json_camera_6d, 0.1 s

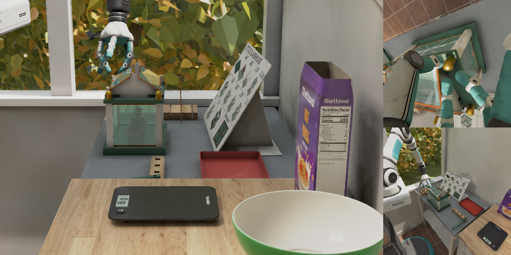R -240 -185 2018, -2 99 -13, 97 6 25, 27, tips 0 -21 147, 113 -37 129, 12 17 147, -13 17 147, -112 -36 130. Base. Camera 594, 1 -96 -28
{"arm": {"position": [-0.240, -0.185, 2.018], "rotation": [-0.259, 0.121, 0.958, 0.966, 0.057, 0.253], "gripper": 0.027, "thumb": [0.000, -0.021, 0.147], "index": [0.113, -0.037, 0.129], "middle": [0.012, 0.017, 0.147], "ring": [-0.013, 0.017, 0.147], "little": [-0.112, -0.036, 0.130]}, "base": [0.000, 0.000, 0.000]}

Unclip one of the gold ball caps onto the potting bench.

{"arm": {"position": [-0.240, -0.183, 2.018], "rotation": [-0.258, 0.119, 0.959, 0.966, 0.056, 0.252], "gripper": 0.026, "thumb": [0.000, -0.019, 0.147], "index": [0.113, -0.037, 0.129], "middle": [0.011, 0.016, 0.147], "ring": [-0.012, 0.016, 0.147], "little": [-0.112, -0.036, 0.129]}, "base": [0.000, 0.000, 0.000]}
